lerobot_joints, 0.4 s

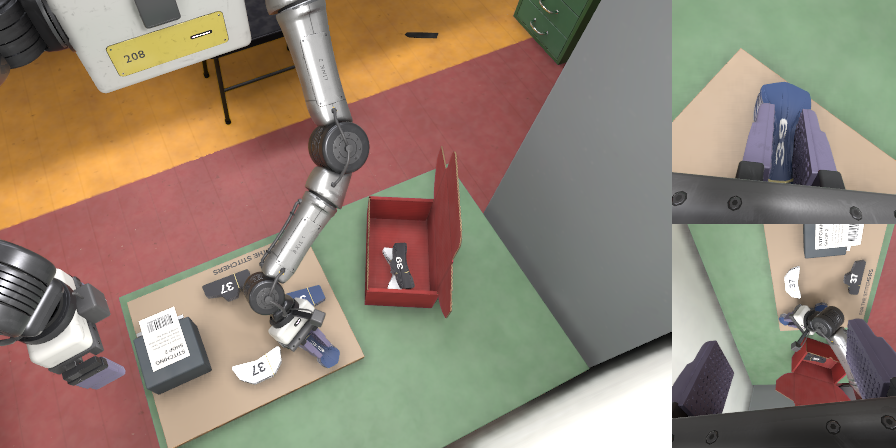R joints 97 44 -83 92 96 -98 136, 569 -241 501, 5 6 -100, -100 -6 -5, 94. L joints 46 3 -86 58 -2 -75 -75, 597 38 60, 68 35 -64, 46 -89 0, 19. Torso joints 544. Base. Camera 840 -42 1108, -41 21 -89, 44 90 0
{"right_j1.pos": 97.1, "right_j2.pos": 43.8, "right_j3.pos": -82.5, "right_j4.pos": 92.1, "right_j5.pos": 95.7, "right_j6.pos": -97.6, "right_j7.pos": 135.6, "right_grip.pos": 100, "left_j1.pos": 46.0, "left_j2.pos": 3.4, "left_j3.pos": -85.5, "left_j4.pos": 58.4, "left_j5.pos": -2.2, "left_j6.pos": -75.3, "left_j7.pos": -75.0, "left_grip.pos": 20, "t1.pos": 544.3, "forward.pos": 0.0, "left.pos": 0.0, "turn_left.pos": 0.0}

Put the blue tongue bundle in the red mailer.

{"right_j1.pos": 97.0, "right_j2.pos": 43.8, "right_j3.pos": -82.5, "right_j4.pos": 92.1, "right_j5.pos": 95.7, "right_j6.pos": -97.6, "right_j7.pos": 135.7, "right_grip.pos": 100, "left_j1.pos": 49.0, "left_j2.pos": 12.7, "left_j3.pos": -85.0, "left_j4.pos": 77.3, "left_j5.pos": -0.3, "left_j6.pos": -81.2, "left_j7.pos": -81.0, "left_grip.pos": 16, "t1.pos": 544.3, "forward.pos": 0.0, "left.pos": 0.0, "turn_left.pos": 0.0}
